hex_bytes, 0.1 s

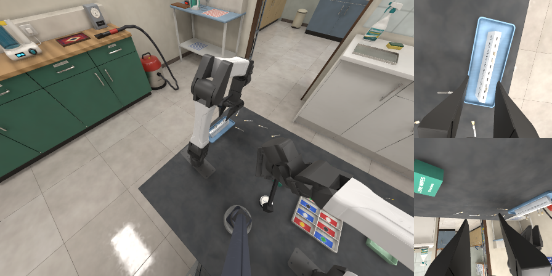R 220 506 200, 9 76 64, -100 4 9, 46. L 84 529 494, -15 97 -20, -72 3 69, 42. Camera 634, 0 82 57, 100 0 0

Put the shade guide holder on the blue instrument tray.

8008008008008008006357B68087617EA745800714
